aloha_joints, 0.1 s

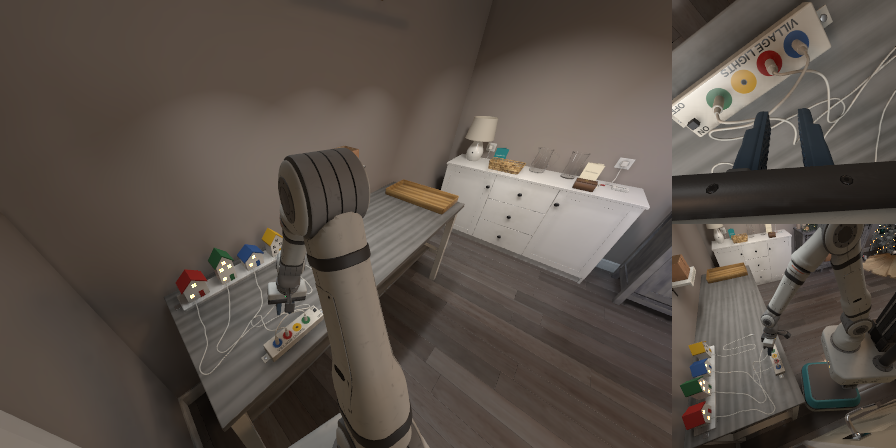R joints -1 21 129 24 25 -10, 487 42 913, 13 17 -98, 17 97 19, 24. Torso joints 500. Base. Camera 2 108 1551, 74 -39 -55, -47 -88 0
[-0.010, 0.364, 2.244, 0.412, 0.433, -0.168, 0.22, 0.500, 0.000, 0.000, 0.000]

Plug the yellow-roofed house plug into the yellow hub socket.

[0.057, 0.438, 2.068, 0.277, 0.675, -0.202, 0.37, 0.500, 0.000, 0.000, 0.000]
